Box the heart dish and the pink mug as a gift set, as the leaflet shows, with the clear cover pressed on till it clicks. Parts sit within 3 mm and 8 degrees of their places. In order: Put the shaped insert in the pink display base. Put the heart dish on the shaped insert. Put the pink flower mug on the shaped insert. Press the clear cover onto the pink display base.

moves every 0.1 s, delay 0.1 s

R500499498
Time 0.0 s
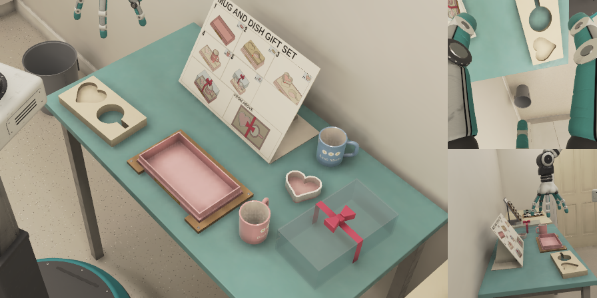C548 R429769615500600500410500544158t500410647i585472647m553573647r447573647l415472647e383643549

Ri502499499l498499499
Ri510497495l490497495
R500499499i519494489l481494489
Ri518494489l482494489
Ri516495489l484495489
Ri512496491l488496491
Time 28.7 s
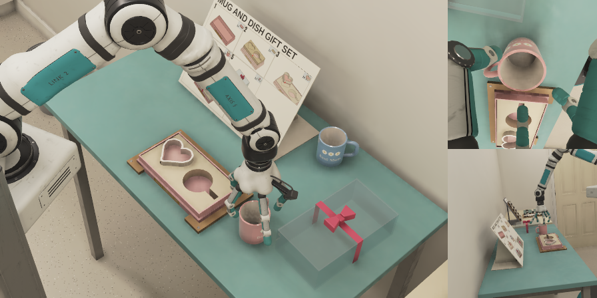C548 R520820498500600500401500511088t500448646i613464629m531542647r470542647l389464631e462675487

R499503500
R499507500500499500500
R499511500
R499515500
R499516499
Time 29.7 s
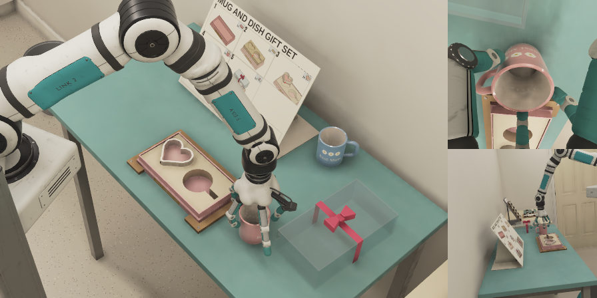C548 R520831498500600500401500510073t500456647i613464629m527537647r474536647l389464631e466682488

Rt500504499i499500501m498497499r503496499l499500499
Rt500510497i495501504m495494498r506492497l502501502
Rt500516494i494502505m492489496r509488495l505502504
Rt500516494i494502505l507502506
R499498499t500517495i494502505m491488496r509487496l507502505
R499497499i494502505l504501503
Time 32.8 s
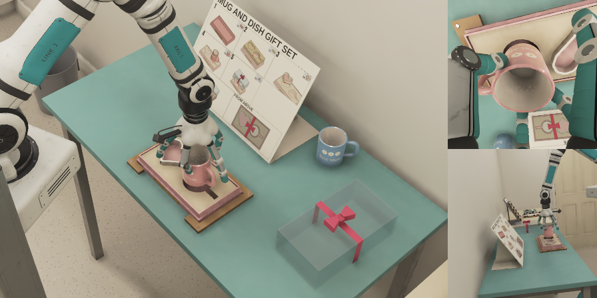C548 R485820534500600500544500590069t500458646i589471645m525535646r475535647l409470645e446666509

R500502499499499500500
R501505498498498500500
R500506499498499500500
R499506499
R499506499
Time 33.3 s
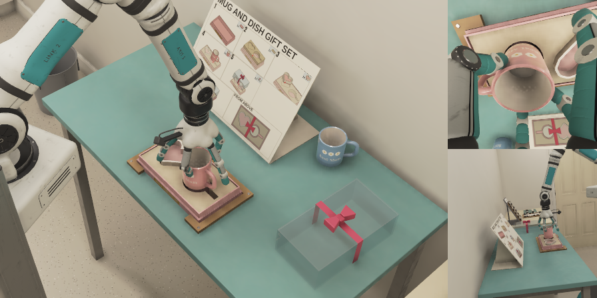C548 R485824534500600498542502591069t500458646i589471645m525535646r475535647l409470645e447669510

R500507499
R500508499
R499508499
R499508499
R499507499
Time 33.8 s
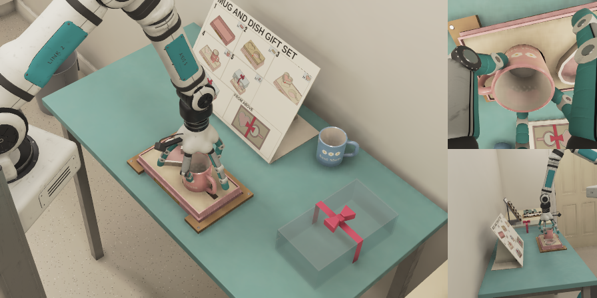C548 R485828533500600498543502590069t500458646i589471645m525535646r475535647l409470645e450673512

R500505500
R500503500
R499501499
hold
hold
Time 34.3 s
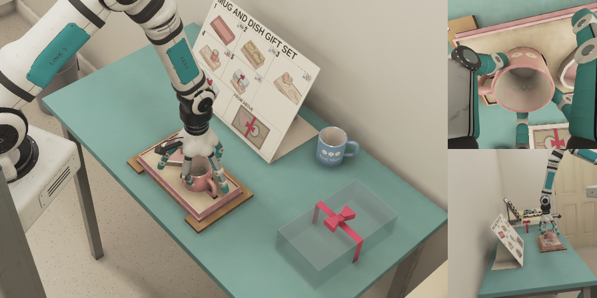C548 R485830533500600498543502590069t500458646i589471645m525535646r475534647l409470645e451674513

R499500499t500513496m494490497r507490497
Rt500504499m498497499r502497499
Rt500499500m500501500r500501500
Rm500501500r500501500
Rm501501500r500501500
Rt500499500r499501500
Rt500497500m502502500r498502500
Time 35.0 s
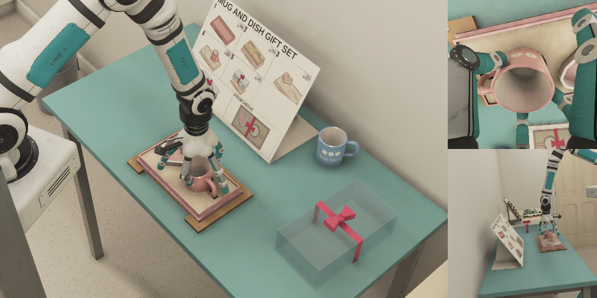C548 R485831533500600498543502590074t500455647i589471645m526537646r474537647l409470645e451674513

Rt500493500i508498496m504505500r496505500l493498496
Ri513496492l487496492
Ri515495491l484495489
Ri513496491l486495490
Ri511496491l491497492
R500498500i508498493l495498495
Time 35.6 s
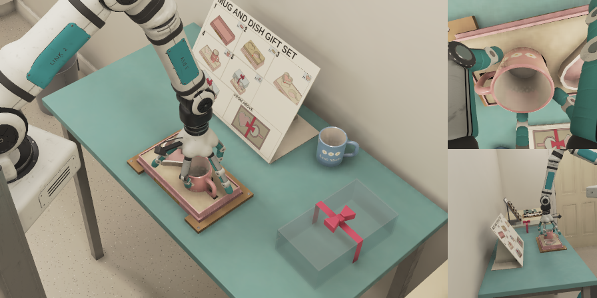C548 R485831533500600498543502590086t500449647i606465635m530541646r470541647l391465633e451674513

R500493500l497499497
R499486499l498499498
R499481499
R502477498t500502500m499499500r501499500l496499496
R510473493500497500500t500505500m497496500r503496500l496499496
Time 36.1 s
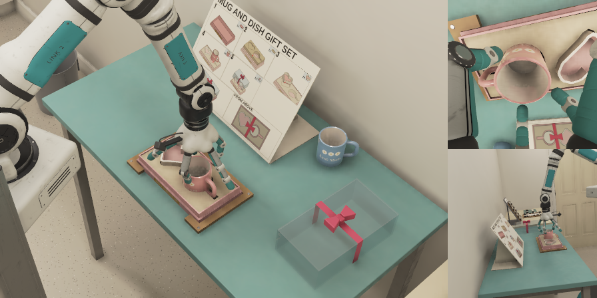C548 R485824533500600498542502591086t500449647i612464630m530541646r470541647l391465633e447669510

R521471489500494500500t500508500m495493500r505493500
R533477484500490501500t500510500m494491500r506491500
R541485479500485501500t500511500m494491500r507490500
R544492478500483500500t500511500m494491500r507490500
R543495479500482500500t500511500m493491500r507490500
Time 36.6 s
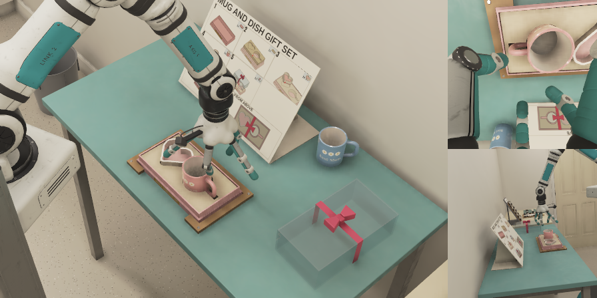C548 R504812524500600498521502598057t500464647i612464630m522530646r479529647l391465633e450666501

R542497479500481500500m493491500r503496500
R542499478501482500500t500505500m497496500r503496500
R542499478501482499500t500504500m497496500r503497500
R542499479500481499500t500504499m499498499r503496499l497499497
R541499480500481500500t500501500m500499500r501499500l496499496
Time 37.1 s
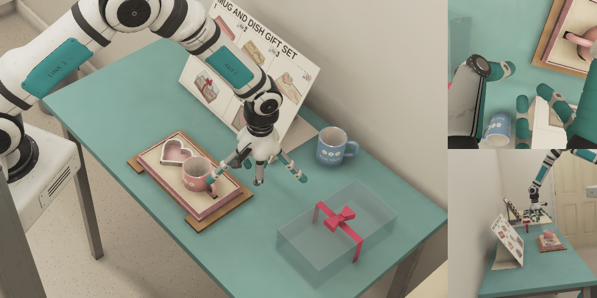C548 R526812513500600500489500599039t500473647i612464630m516522646r484523647l391465633e461675493

R541499479500482500500m500499500r500499500l498499498
R542499479500482499500
R542499479500482499500
R542500479500482499500l496499496
R543501478501483499500
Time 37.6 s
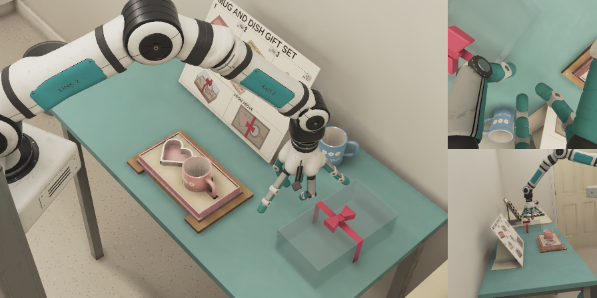C548 R552812501499600499451500587037t500474647i612464630m516521646r484521647l391465633e471690487

R541502479501488499500
R536503482500492499500l498499498
R525504488
R514504492500499499500
R505502496l496499496
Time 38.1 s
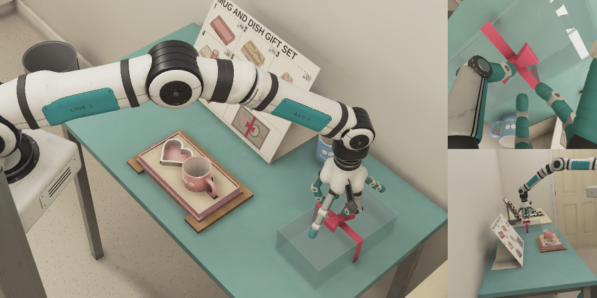C548 R569815492499600500440499580037t500474647i612464630m516521646r484521647l391465633e477709482

R501500499
R499499500
hold
hold
R499502499
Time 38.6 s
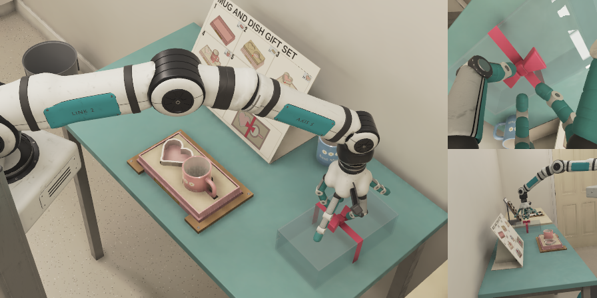C548 R570815492500600500440500580037t500474647i612464630m516521646r484521647l391465633e477710482

R499505499
R498510500
R499514500
R498515500
R498513499t500502500m499499500r501499500
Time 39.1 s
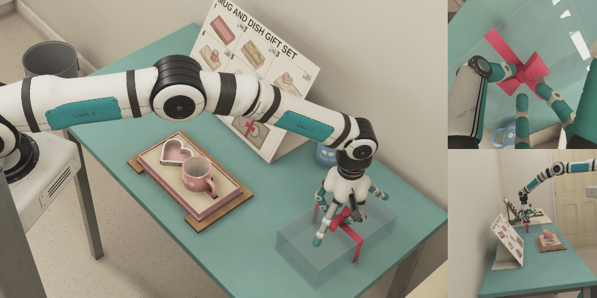C548 R570822492500600500440500580037t500474647i612464630m516521646r484521647l391465633e478715482

R499509499t500505500m497497500r503496500
R499506499t500509500m495494500r505493500
R498502500t500510500m494492500r507491500
R498500500t500508500m493491500r507491500
Rt500504497i499500501m499498498r502497497l497499497
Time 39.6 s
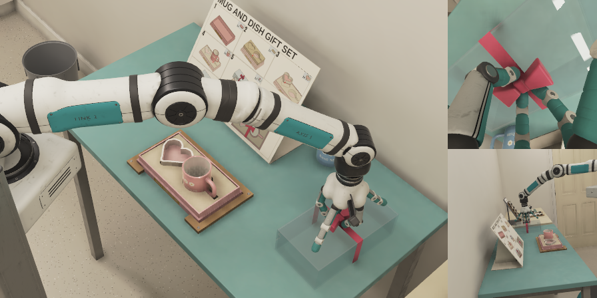C548 R570825492500600500440500580021t500481648i612464630m511515648r489515648l391465633e478717482

Rt500510493i495501504m496494495r505493494l499500499
Rt500516489i494502505m493490491r508490490l503501502
Rt500515491i494502505r507489492l505501504
Rt500515491i494502505m493489493r508488492l505501504
R498497499t500515492i494502505l503501502
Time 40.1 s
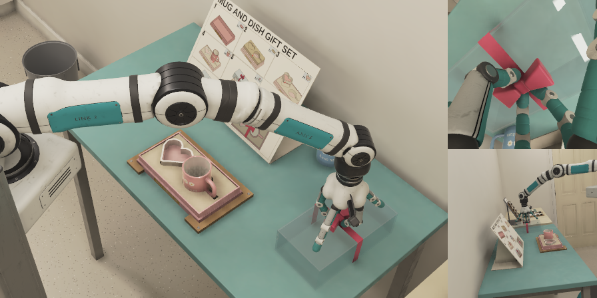C548 R570825492500600500440500580020t500483646i606466635m511515646r490515646l398467638e478718482

R498492499i494502504r507488494
R498484500i494502504l501501501
R497471501500502500500i493502504r507488493l503501502
R493461503500505500500i493502504
R484456508500511500500i493502504l501500501
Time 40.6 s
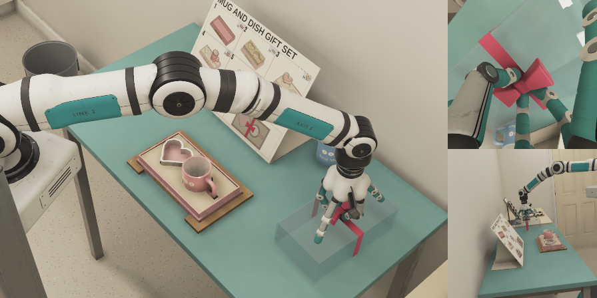C548 R569814492500600500443500582020t500483646i596469642m511515646r490515646l402468641e477707483

R475457513500516500500i494502503l501500501
R466464517500520500500
R459473521500523501500i497501501r506488493l499500500
R455483524500524501500
R454491524500525501500
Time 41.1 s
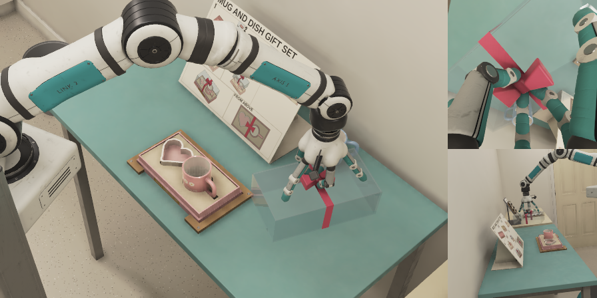C548 R550798503501600500478500598020t500483646i589471645m511515646r490514646l402468641e465680487

R453496524500525502500l501500500
R452498525500524502500
R452498525499524502500l503501502
R452498525499525502500l504501502
R452499525500525501500
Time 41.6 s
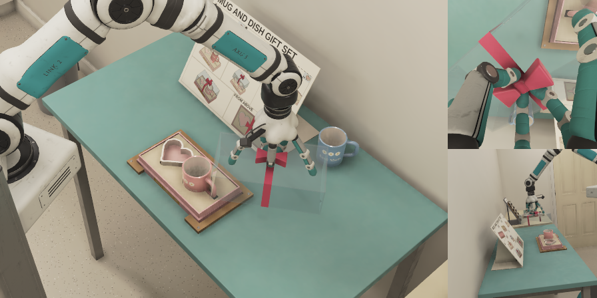C548 R521797519498600499531501595020t500483646i589471645m511515646r490514646l405469643e453666494

R452499525500525501500
R452499525499524502500m494489494l503501501
R452499525499524502500
R453500525500522501500r506487493l503501501
R453501524500519501500
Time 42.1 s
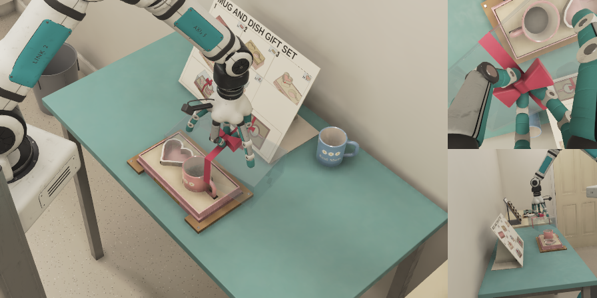C548 R498797532496600499566503575020t500483646i589471645m511515646r490514646l409470644e441658501

R455506524500513501500
R459512522500508501500
R474524513
R490533504
R498528500
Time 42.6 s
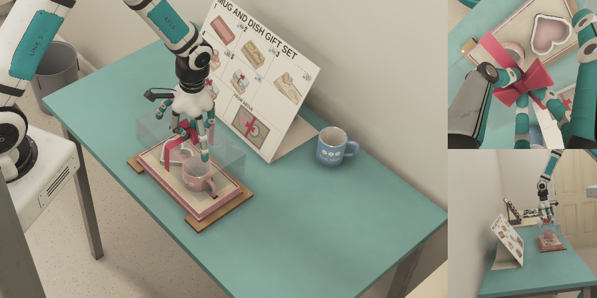C548 R481808542495600499576504565020t500483646i589471645m511515646r490514646l410471645e438660509

R500517499
R500508498
hold
hold
hold
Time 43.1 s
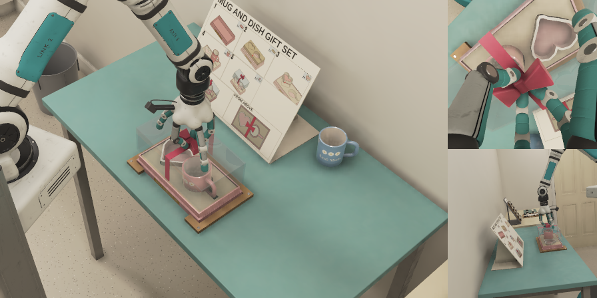C548 R481813542495600499576504565020t500483646i589471645m511515646r490514646l410471645e441663511

hold
hold
hold
R500499498
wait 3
R499502500499501500500
R500504499
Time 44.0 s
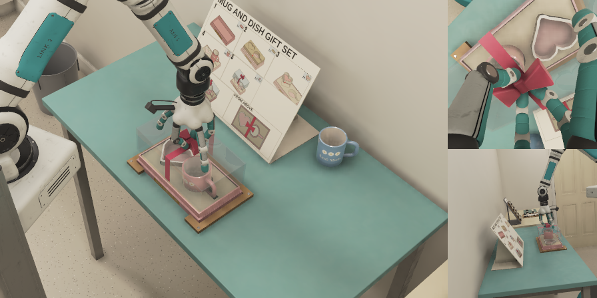C548 R481814542495600499577505564020t500483646i589471645m511515646r490514646l410471645e441664511

R500505499
R499504499
R497502499
R495501500500501499500
R494502500500500498500
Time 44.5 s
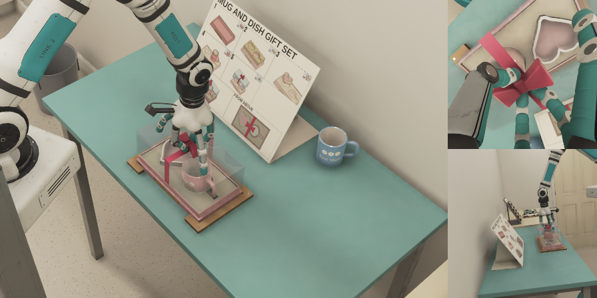C548 R480816542496600499577504564020t500483646i589471645m511515646r490514646l410471645e442665512

R494502499500500498500
R496503499500500497500
R496504499501500497500
R499504498t500516491m495489494r505487493l501500501
R502504498
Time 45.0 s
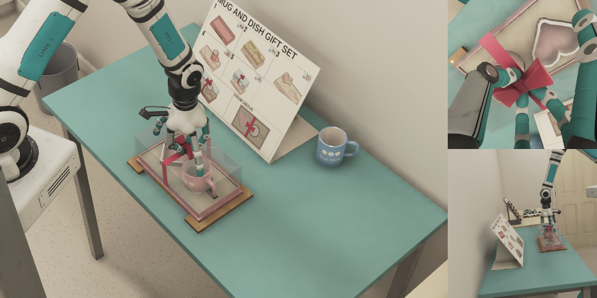C548 R479818541500600499577500564020t500482646i589471645m511515646r490514646l410471645e441665513

R502504499
R500504499
R499503499
R499502499
hold
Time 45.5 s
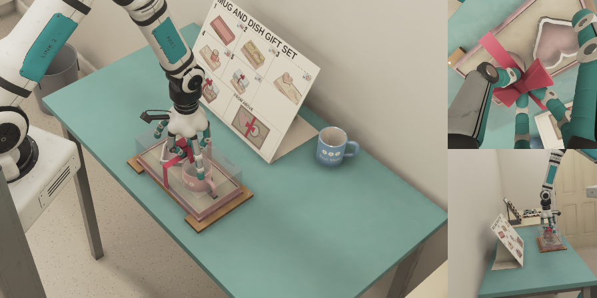C548 R479821541500600499577501564020t500482646i589471645m511515646r489514646l411471646e443667514

hold
R500502499
R500504499
R500505499
R499507499
R499507499
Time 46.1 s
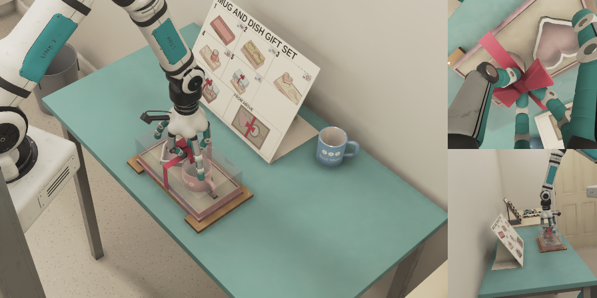C548 R479821541500600499577500564019t500483646i589471645m511515646r489514646l411471646e443667514

Rm492490493r508489492
R500508499
R500507499
R500505500
R500502500
R500500500
R500498499500500499500
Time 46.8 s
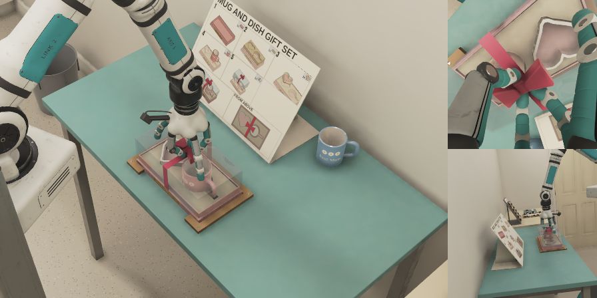C548 R479821541500600499577501564019t500483646i589471645m510515645r490514646l411471646e443667514

R500497499
R500496500
hold
hold
R499497499
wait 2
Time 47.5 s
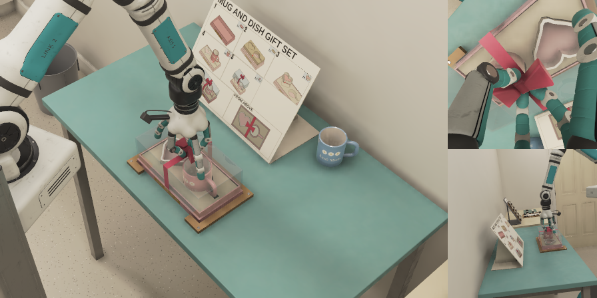C548 R479821541500600499577500564020t500483646i589471645m510515646r490515646l411471646e443667514

R499499499
R499501499
hold
R500500499t500512494m495491495r506491495
Rt500504498m498497498r502497498
Rt500499500m500501500r500501500
hold
Rt500499500m500501500r499500500
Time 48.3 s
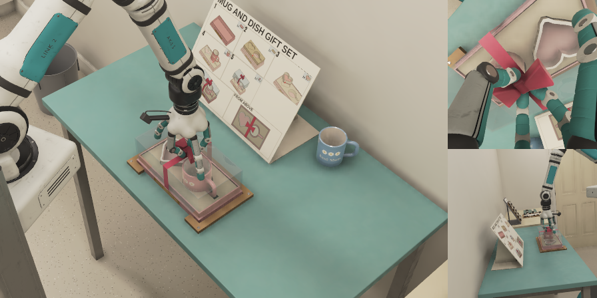C548 R479821541501600499577500564023t500481646i589471645m511517646r489516646l411471646e443667514

Rt500499500m501501500r499501500
Rt500496500i502499499m502503500r498503500l498500499
Rt500494500m503504500r497504500
Rt500494500
hold
R499499499t500495500i504499498m502503500r497503500l496498498
R499495499t500492501i513496493m506506501r495506501l488496493
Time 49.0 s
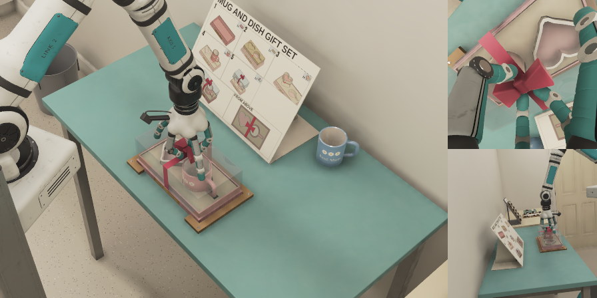C548 R479821541501600499577500564034t500474646i591470644m514520646r486520646l409470644e443667514

R499490499t500491501i516495490m507508501r494508501l487496492
R500484499t500491501i514495490m507509501r494509501l485495489
R500480499t500491500i510497492m506509500r493509500l489496491
R499476499t500490500i507498494m506509500r493509500l491497493
R497473498t500491500m505507500r494507500
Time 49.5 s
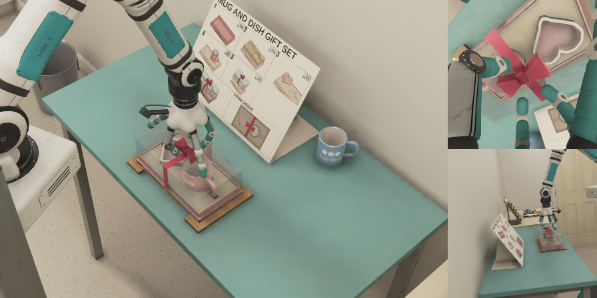C548 R479813541501600499577500564060t500462647i609464632m522531646r478531647l391464633e438661510

R493469495
R490467492l499500499
R487470489
R486476488501500501500r500501500
R488484490
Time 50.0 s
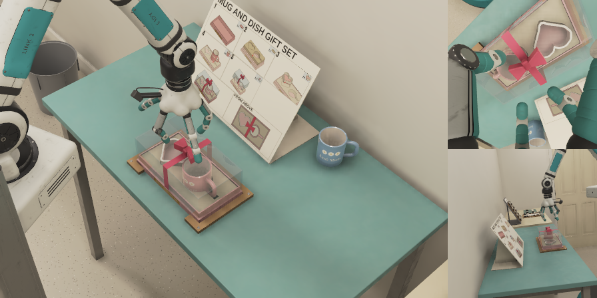C548 R474797538501600499577500564075t500454647i612464630m526537647r473536647l388463629e427650501

R492491493500500500500
R496496496
hold
R500499499
hold
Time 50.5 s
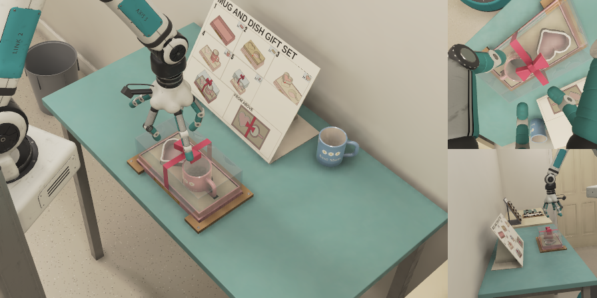C548 R471794535500600500577500564075t500454647i612464630m526537647r473537647l387463629e424648499

hold
hold
hold
hold
hold
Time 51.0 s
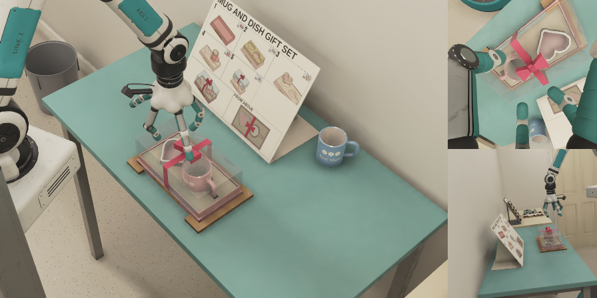C548 R471794535500600500577500564075t500454647i612464630m526537647r473537647l387463629e424648499

hold
hold
hold
hold
hold
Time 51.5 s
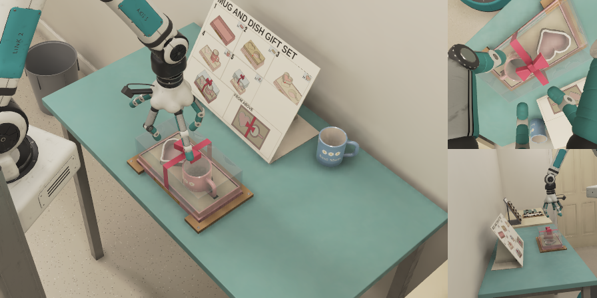C548 R471794535500600500577500564075t500454647i612464630m526537647r473537647l387463629e424648499

done
